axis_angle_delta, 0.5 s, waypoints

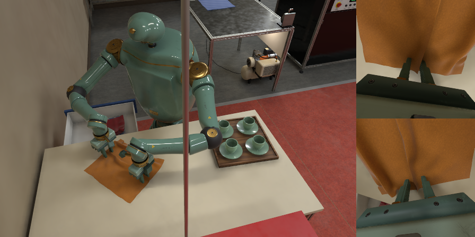R 493 -40 813, 0 0 -100, 100 -8 0, 30. L 520 200 813, 0 0 -100, -100 8 0, 24. Base. Camera 968 669 1774, -61 -38 -69, -51 86 -2

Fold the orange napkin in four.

right position: 0.1 -0.1 -0.4; gripper: 1.6
left position: 0.0 0.0 -0.4; rotation: 0.04 1.00 0.00 0.5; gripper: 1.7
